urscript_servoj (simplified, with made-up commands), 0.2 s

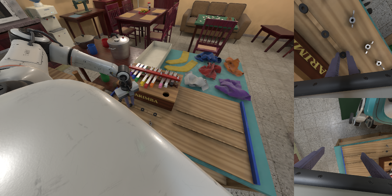R joints 5 135 27 104 -36 102 -150, 304 -319 496, 0 0 -100, 0 100 0, 128. L joints 92 80 -124 116 -104 61 -62, 336 390 33, 0 -1 -100, -98 21 0, 22. Torso joints 384. Base. Head 42 52. Camera 126 50 586, 46 41 -78, 67 -74 0
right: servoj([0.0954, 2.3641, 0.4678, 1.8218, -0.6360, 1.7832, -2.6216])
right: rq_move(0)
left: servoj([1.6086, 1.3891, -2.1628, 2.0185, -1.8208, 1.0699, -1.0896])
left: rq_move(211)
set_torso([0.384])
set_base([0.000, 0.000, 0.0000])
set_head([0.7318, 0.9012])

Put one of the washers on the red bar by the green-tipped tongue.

right: servoj([0.0971, 2.3630, 0.4673, 1.8228, -0.6362, 1.7837, -2.6213])
left: servoj([1.6431, 1.4168, -2.1314, 2.0433, -1.7931, 1.1307, -1.0991])
left: rq_move(255)
set_head([0.7295, 0.9008])
